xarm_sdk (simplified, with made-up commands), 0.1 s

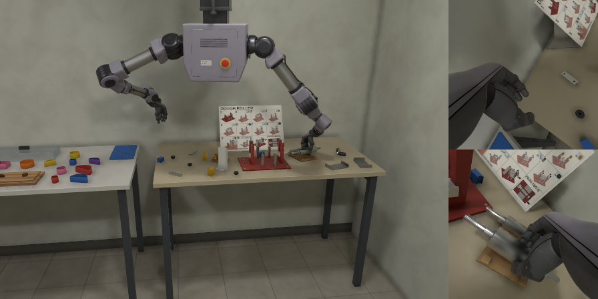R 373 -501 62, 0 0 -100, 82 57 0, 33, tips 16 22 124, 23 71 126, 5 71 125, -13 70 122, -32 66 110. L 318 385 231, 1 0 -100, -94 34 -1, 31, tips 15 -24 124, 23 -70 125, 5 -70 125, -13 -70 121, -33 -71 109. Base. Camera -1777 -246 822, 93 11 -34, 12 -99 0
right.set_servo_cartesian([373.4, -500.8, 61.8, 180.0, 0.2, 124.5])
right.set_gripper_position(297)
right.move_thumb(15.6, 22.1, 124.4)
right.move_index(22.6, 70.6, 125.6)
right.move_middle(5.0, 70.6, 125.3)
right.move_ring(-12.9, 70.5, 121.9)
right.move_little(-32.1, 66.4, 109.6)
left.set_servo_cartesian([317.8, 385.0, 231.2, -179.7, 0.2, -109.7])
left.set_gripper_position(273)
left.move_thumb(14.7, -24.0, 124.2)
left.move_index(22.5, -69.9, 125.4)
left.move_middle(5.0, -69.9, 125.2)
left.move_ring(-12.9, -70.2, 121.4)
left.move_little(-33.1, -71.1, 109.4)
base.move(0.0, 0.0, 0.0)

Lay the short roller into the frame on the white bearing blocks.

right.set_servo_cartesian([374.2, -501.7, 76.3, 179.9, 0.1, 124.5])
right.set_gripper_position(168)
right.move_thumb(17.1, 45.6, 117.9)
right.move_index(21.6, 56.0, 122.5)
right.move_middle(5.0, 63.1, 123.3)
right.move_ring(-12.9, 66.5, 120.8)
right.move_little(-32.4, 64.6, 109.4)
left.set_servo_cartesian([318.0, 384.9, 231.2, -179.7, 0.3, -109.6])
left.set_gripper_position(274)
left.move_thumb(14.6, -24.1, 124.2)
left.move_index(22.2, -69.9, 125.4)
left.move_middle(5.0, -69.4, 125.2)
left.move_ring(-12.4, -70.3, 121.4)
left.move_little(-32.9, -71.3, 109.4)
base.move(-0.1, -0.1, 0.0)
